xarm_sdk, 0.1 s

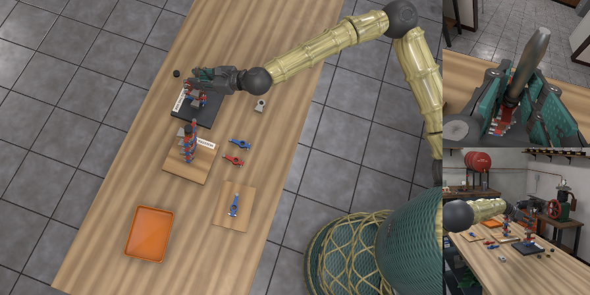R 968 -218 188, 87 -1 -50, -1 -100 0, 23. Camera 689 436 1364, 9 -36 -93, -94 -35 4
arm.set_servo_cartesian([968.4, -217.8, 187.9, 179.9, -60.3, -0.6])
arm.set_gripper_position(174)

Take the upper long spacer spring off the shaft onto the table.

arm.set_servo_cartesian([968.0, -217.8, 198.4, 179.8, -60.4, -0.6])
arm.set_gripper_position(7)
